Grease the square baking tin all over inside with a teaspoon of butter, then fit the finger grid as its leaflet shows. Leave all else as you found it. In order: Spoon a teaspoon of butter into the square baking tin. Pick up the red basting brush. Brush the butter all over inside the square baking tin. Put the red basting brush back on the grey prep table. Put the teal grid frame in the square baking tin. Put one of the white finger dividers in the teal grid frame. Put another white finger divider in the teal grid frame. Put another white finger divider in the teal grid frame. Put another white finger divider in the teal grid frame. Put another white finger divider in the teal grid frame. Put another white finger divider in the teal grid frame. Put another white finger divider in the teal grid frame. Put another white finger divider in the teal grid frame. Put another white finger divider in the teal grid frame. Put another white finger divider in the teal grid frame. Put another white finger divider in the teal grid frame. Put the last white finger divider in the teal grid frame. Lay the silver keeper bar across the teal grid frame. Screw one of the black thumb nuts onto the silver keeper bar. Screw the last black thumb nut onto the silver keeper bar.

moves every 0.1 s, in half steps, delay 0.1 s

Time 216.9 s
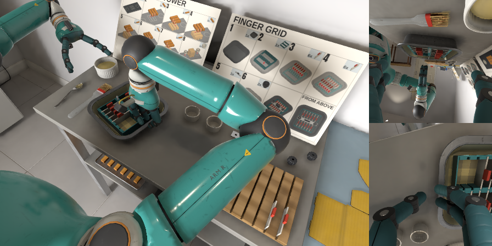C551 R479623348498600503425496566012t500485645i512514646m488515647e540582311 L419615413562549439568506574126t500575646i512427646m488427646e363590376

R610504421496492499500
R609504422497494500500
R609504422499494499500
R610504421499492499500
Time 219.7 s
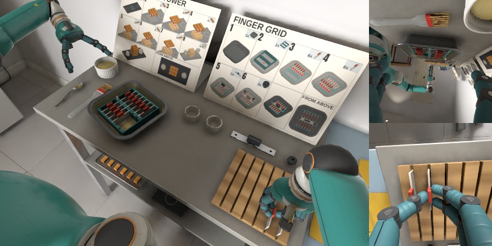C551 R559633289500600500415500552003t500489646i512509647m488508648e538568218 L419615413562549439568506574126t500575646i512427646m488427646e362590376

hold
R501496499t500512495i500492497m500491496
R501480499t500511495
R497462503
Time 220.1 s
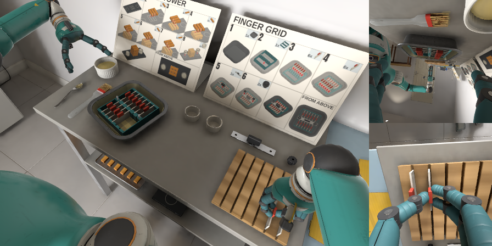C551 R559632289500600500415500552001t500490645i512509646m488509647e538568218 L419615413562549439568506574126t500575646i512427646m488427646e362590376

R477454514
R452456528
R424460545e524506530
R405466558e535510550
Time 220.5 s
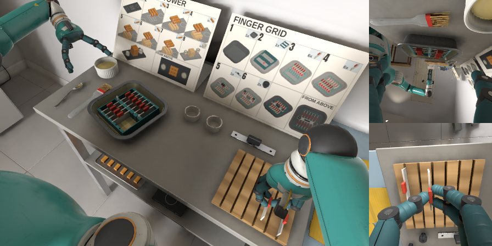C551 R551623294500600500415500552001t500490645i512509646m488509647e538567219 L419615413562549439568506573126t500575646i512427646m488427646e362590376

R395474565
R394480569501504501500
R395490571503506500500
R397498572503508500500
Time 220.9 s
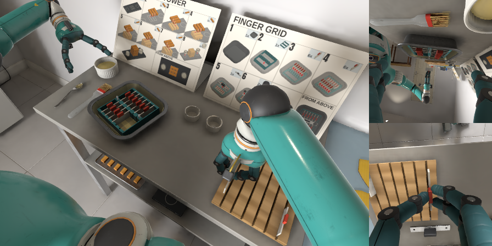C551 R529617308501600501415500553001t500491645i512509646m488509647e547569234 L419615413562549439568506573126t500575646i512427646m488427646e362590376

R397502575504508501500
R398502576506508500500e523542661
R397502575506510500500e498532665
R397500575506510500500e476524663
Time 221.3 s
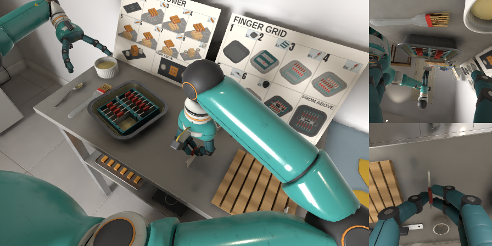C551 R506617325502600504419499558001t500491645i512509646m488509647e555578266 L419615413562549439568506573126t500575646i512427646m488427646e362590376

R397500575504508499500e456516657
R397502575504508499500e441494636
R395502576506508500500e429484619
R395500573506508500500e421484607
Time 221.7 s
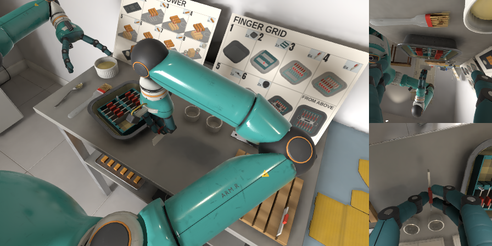C551 R484618342504600507423498564001t500491645i512509646m488509647e546580300 L419616413562549439568506573126t500575646i512427646m488427646e362590376

R397500572506508500500e415472590
R400504572506508500500e412470576
R412508565504508501500
R431512552504506501500
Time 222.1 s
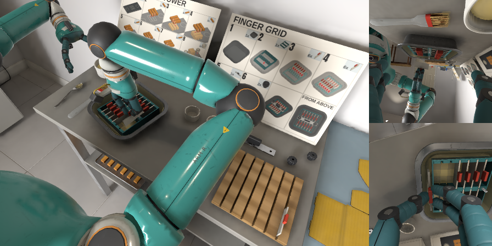C551 R461618358505599510427497568001t500491645i512509646m488509647e528575321 L419615413562549439568506573126t500575646i512427646m488427646e363590376

R462524530
R487532510
R500524503
R501508501501500501500
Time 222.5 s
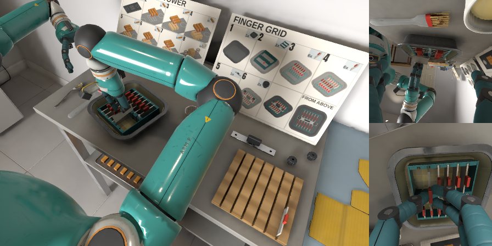C551 R454623363505599511428496570001t500491645i512509646m488509647e519577328 L419615413562549439568506573126t500575646i512427646m488427646e362590376

hold
hold
R501506499501498501500
R500514497
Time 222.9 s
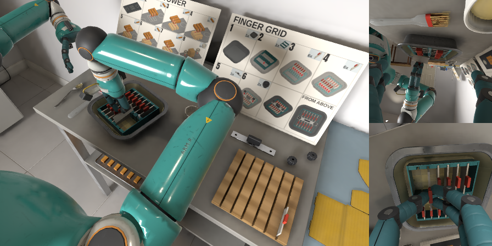C551 R454624363505599512428495569001t500491645i512509646m488509647e519577328 L419615413562549439568506573126t500575646i512427646m488427646e362590376

R499514499501498501500
R499510501
R499506499
R499504496499500501500
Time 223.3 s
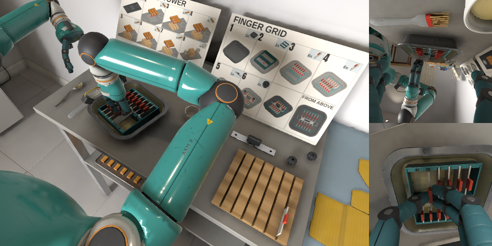C551 R454627363504599513427494568001t500491645i512509646m488509647e520579328 L419615413562549439568506574126t500575646i512427646m488427646e362590376

R499504499496500504500
R503504503492500508500
R506506506489500511500
R507508507489500511500
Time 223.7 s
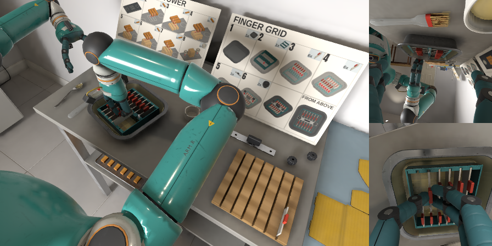C551 R454627363499600508428494569001t500491645i512509647m488508647e521580328 L419615413562549439568506574126t500575646i512427646m488427646e362590376

R504512504493500507500
R501512501
R500510500
R500506500
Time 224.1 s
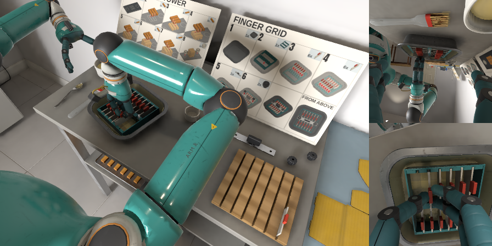C551 R455630364495600504428494569001t500491645i512509647m488509647e523583327 L419615413562549439568506574126t500575646i512427646m488427646e362590376

hold
R500502500
hold
hold
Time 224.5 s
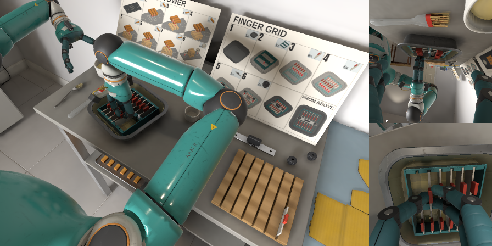C551 R455631364495600504428494569001t500491645i512509646m488509647e523584327 L419615413562549439568506574126t500575646i512427646m488427646e362590376

R500498500t500508496i500493497m500493497
Rt500503499i500498499m500498499
R500496500t500499500i500501500m500501500
Rt500498500i500502500m500502500
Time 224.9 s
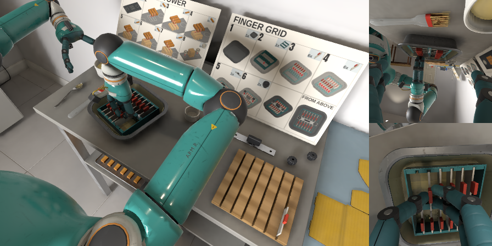C551 R455630364495600504428494569002t500490645i512509647m488509647e523584327 L419615413562549439568506574126t500575646i512427646m488427646e362590376

R500498500t500497500i500503500m500503500
R500494500t500496500i500504500m500504500
R500478500t500496500i500504500m500505500
R506466497t500498500m500503500
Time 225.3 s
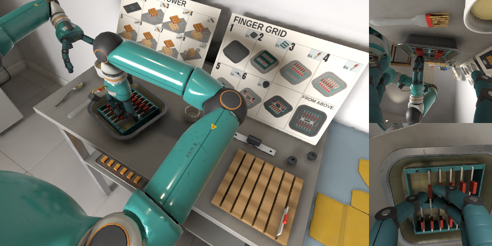C551 R455629364495600504428494569009t500486646i512513647m488513647e523583327 L419615413562549439568506574126t500575646i512427646m488427646e362590376

R527468482500498500500t500499500i500501500e523478477
R554478463499498499500
R578490445499496499500
R595498434499494499500
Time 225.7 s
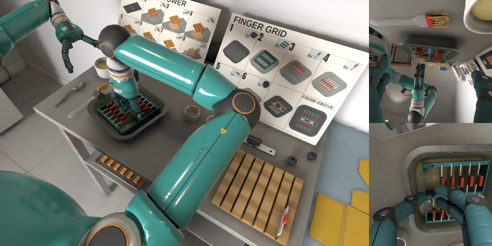C551 R463623358495600504427494568013t500485646i512514647m488515647e528580323 L419615413562549439568506574126t500575646i512427646m488427646e362591376

R603502428499494499500
R603504428499494499500e575498391
R602504427499494499500e565490378
R602504427497494497500
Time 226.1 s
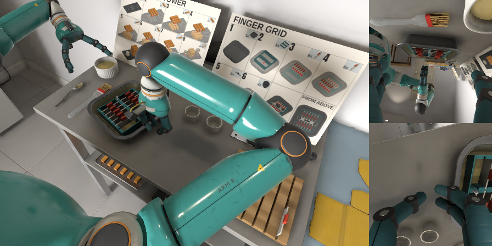C551 R488623340496600503424495564013t500485646i512514647m488515647e549580295 L419615413562549439568506574126t500575646i512427646m488427646e362590376

R602504429497494497500
R602504429499494499500
R603502428499494499500
R603502428497494497500
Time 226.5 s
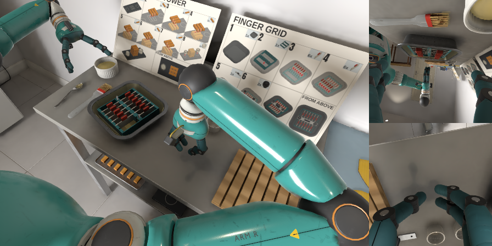C551 R508624326497600503421496561013t500485646i512514647m488515647e555578271 L419615413562549439568506574126t500575646i512427646m488427646e362590376

R602502429497494497500
R602502429500494497500e465476371
R603502428500494497500e459482385
R603502428499494499500e458486404
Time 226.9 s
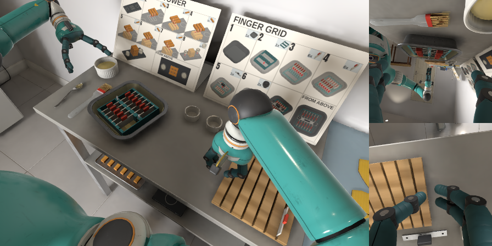C551 R530625310498600502418497558013t500485646i512514647m488515647e551572240 L419615413562549439568506574126t500575646i512427646m488427646e362590376

R602504429499494499500e458490421
R602504429499494496500e460494435
R596502432499494496500e468498450
R588502438497494497500e476500465
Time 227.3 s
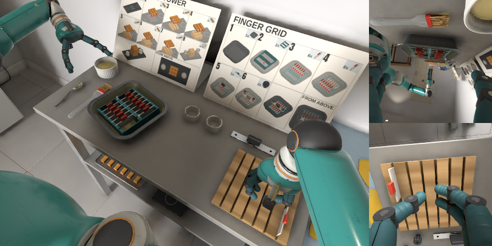C551 R553625294499600501416499554013t500485646i512514647m488515647e541570222 L419615413562549439568506574126t500575646i512427646m488427646e362590376

R565502455
R542502472500498497500
R520500486
hold
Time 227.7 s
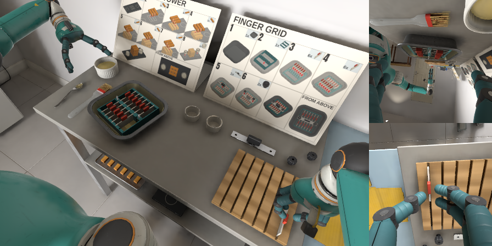C551 R565626285500600501414499552013t500485646i512514647m488515647e537570216 L419615413562549439568506574126t500575646i512427646m488427646e362590376

hold
hold
R500516503
R499532504
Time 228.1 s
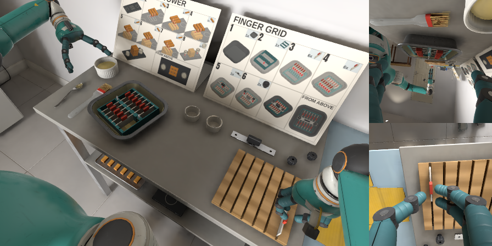C551 R565626285500600500414500552013t500485646i512514647m488515647e537570216 L419615413562549439568506574126t500575646i512427646m488427646e362590376

R500536503
R500530500t500504500i500496500m500495500
R500518500t500505500i500495500m500494500
R500508500t500505500i500495500
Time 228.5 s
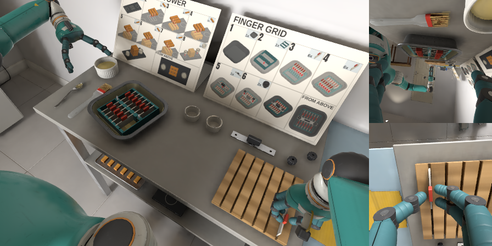C551 R565633285500600500414500552010t500486646i512513647m488513647e537570216 L419615413562549439568506574126t500575646i512427646m488427646e362590376

Rt500505500i500495500m500494500
R500498500t500501500i500495500m500494500
Rt500503499i500498499m500497499
Rt500507496i500495497m500495496
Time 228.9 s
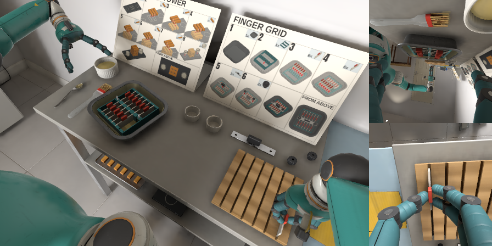C551 R565633285500600500414500552003t500489646i512509647m488508648e537570216 L419615413562549439568506574126t500575646i512427646m488427646e362590376

Rt500512494i500493496m500493495
Rm500492496
R500496500
R500480500
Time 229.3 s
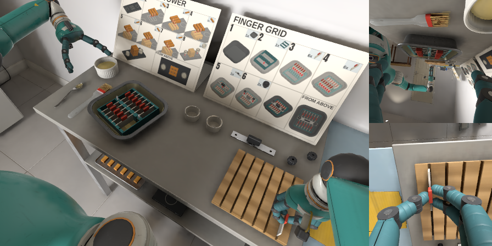C551 R565633285500600500414500552001t500490645i512509646m488508646e537570216 L419615413562549439568506574126t500575646i512427646m488427646e362590376

R496462501i500492497
R475454514
R450454530e511502514
R424460548e521504527
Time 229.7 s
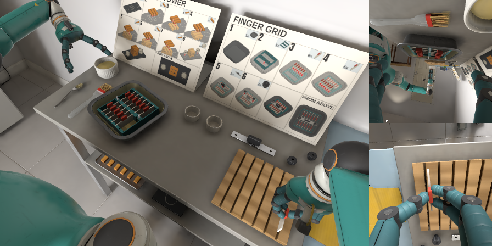C551 R560624289500600500415500552001t500490645i512509646m488509647e538570217 L419615413562549439568506573126t500575646i512427646m488427646e362590376

R402466561e528502542
R394474566500502500500e535502558
R392480568501504501500e541504572
R392490571503506503500e545508588
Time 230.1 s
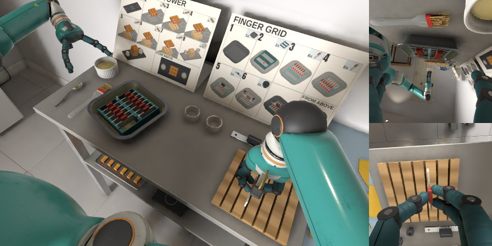C551 R540618301501600501415501553001t500490645i512508646m488509647e543570225 L419615413562549439568506573126t500575646i512427646m488427646e362591376

R392498573504508501500e547516609
R394502575504508501500
R394502575504508501500
R394502575506510500500
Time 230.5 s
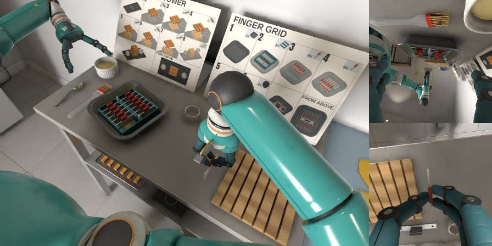C551 R514617319501600504418499558001t500490645i512508646m488509647e555575257 L419615413562549439568506573126t500575646i512427646m488427646e362590376

R394502575504510499500
R394502575503508500500e473518665
R394500575506508500500e456508648
R394500572506508500500e439502637
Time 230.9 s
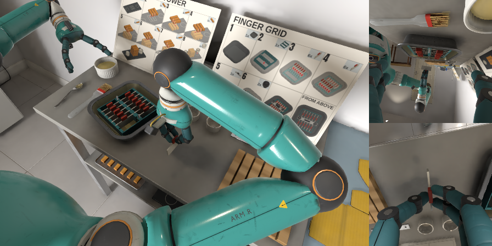C551 R494618334503600506422498562001t500490645i512508646m488509647e552579285 L419615413562549439568506573126t500575646i512427646m488427646e363590376

R394502572506508500500e429500624
R394502575506508500500e419482606
R395502573506508500500e414472589
R408506564506508500500
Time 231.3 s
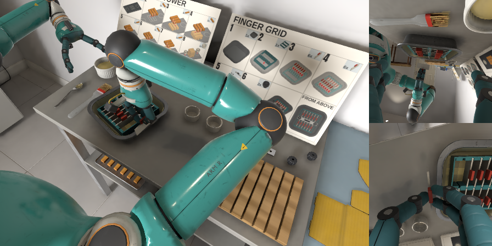C551 R471618350504599509426497567001t500490645i512508646m488509647e537578313 L419615413562549439568506573126t500575646i512427646m488427646e362590376

R428512549
R459524530503502500500
R486532511
R500524503
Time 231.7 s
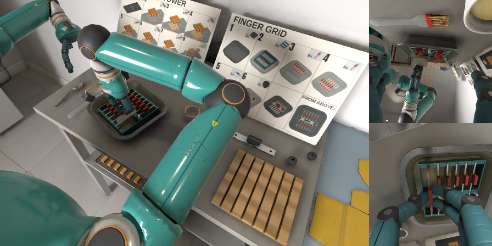C551 R457622360506599511428496570001t500490645i512508646m488509647e523577326 L419615413562549439568506573126t500575646i512427646m488427646e362590376

hold
R500500500501500501500
hold
R500502500
